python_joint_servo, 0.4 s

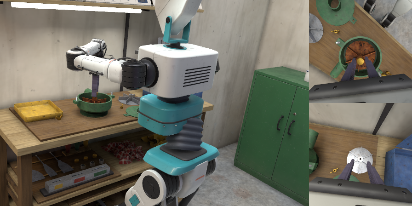R joints 66 51 -65 106 -122 85 53, 552 -259 115, 41 -2 -91, -5 -100 0, 50. L joints 87 11 -85 68 -95 93 -81, 540 41 122, 0 0 -100, -68 74 0, 34. Torso joints 318. Base. Camera -802 1047 708, 63 -70 -34, -71 -70 12
right.servo_j([1.156, 0.893, -1.138, 1.852, -2.127, 1.483, 0.926])
right.gripper.move(0.050)
left.servo_j([1.516, 0.189, -1.485, 1.182, -1.652, 1.619, -1.410])
left.gripper.move(0.034)
torso.move(0.318)
base.move(0.000, 0.000, 0.000)

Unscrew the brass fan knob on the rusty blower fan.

left.servo_j([1.522, 0.191, -1.495, 1.184, -1.642, 1.611, -1.913])
left.gripper.move(0.000)
